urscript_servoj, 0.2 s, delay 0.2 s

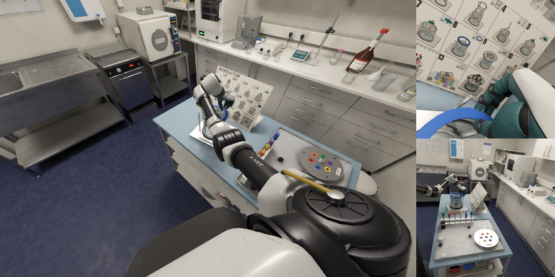R joints 54 7 47 -32 -89 75, 624 -400 176, 4 0 -100, 15 -99 1, 7, tips 15 35 125, 24 56 126, 7 58 125, -10 43 56, -22 42 51. Torso joints 449. Base. Head -25 50. Camera 63 -37 688, 58 -27 -77, -42 -91 0
servoj([0.9342, 0.1149, 0.8179, -0.5603, -1.5470, 1.3035])
rq_move(236)
set_thumb([0.015, 0.035, 0.125])
set_index([0.024, 0.056, 0.126])
set_middle([0.007, 0.058, 0.125])
set_ring([-0.010, 0.043, 0.056])
set_little([-0.022, 0.042, 0.051])
set_torso([0.449])
set_base([0.000, 0.000, 0.0000])
set_head([-0.4368, 0.8714])

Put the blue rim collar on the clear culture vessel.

servoj([0.9871, 0.1084, 0.7106, -0.5740, -1.5356, 1.3077])
rq_move(255)
set_thumb([0.020, 0.059, 0.115])
set_index([0.021, 0.041, 0.120])
set_middle([0.005, 0.049, 0.121])
set_base([0.000, 0.000, 0.0002])
set_head([-0.4347, 0.8715])
